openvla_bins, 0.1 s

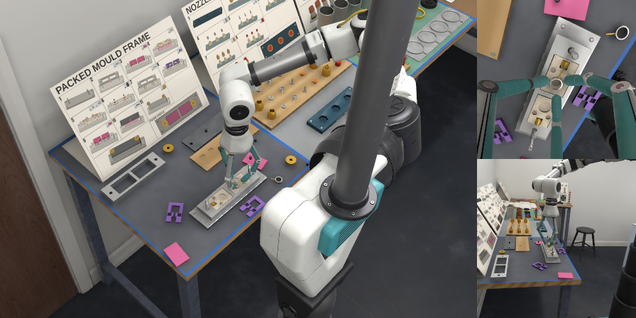R -7 56 1669, -1 65 76, 64 59 -50, 25, tips 0 -19 200, 17 10 200, -16 9 200. Base. Camera 2182, 1 -63 -78

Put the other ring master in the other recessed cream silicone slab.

138 121 124 129 135 135 38 128 128 128 128 128 128 128 128 128 128 128 128
